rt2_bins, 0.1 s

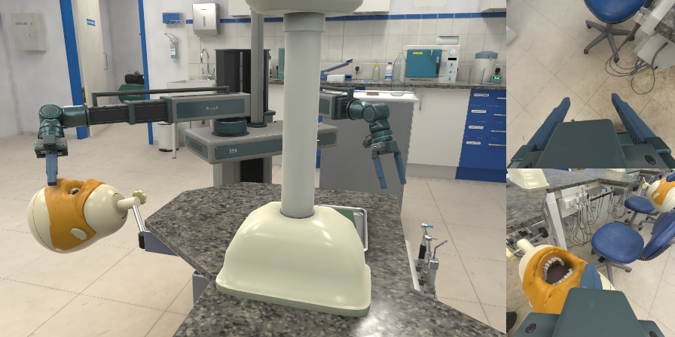R 264 -809 829, 80 -10 -60, -12 -99 0, 0. L 570 170 755, 42 1 -91, 0 -100 -1, 80. Camera 1397 -810 1160, -84 46 -28, 48 88 0

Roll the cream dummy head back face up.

0 128 128 128 128 128 128 255 128 128 128 128 128 128 0
